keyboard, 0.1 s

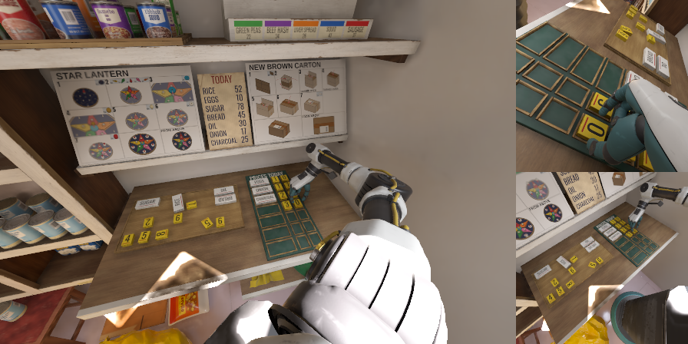R 185 613 525, 2 99 -17, -97 -2 -23, 23, tips 15 21 124, 15 73 125, 7 43 72, -10 40 62, -21 39 57. Base. Head -45 40. Camera 660, 0 65 76, 100 0 0

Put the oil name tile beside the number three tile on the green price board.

> a12 r3 w2 e3
